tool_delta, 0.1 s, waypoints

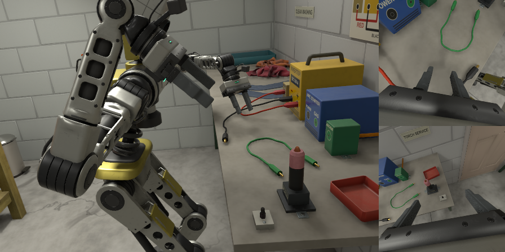R 18 148 545, 70 71 -7, -10 0 -100, 110. L 177 393 1107, 26 82 -50, -89 1 -45, 43. Base. Camera 480, -4 37 93, 100 10 0

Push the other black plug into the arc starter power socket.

R500500501501500500500 L504536502489499515500 B500500500
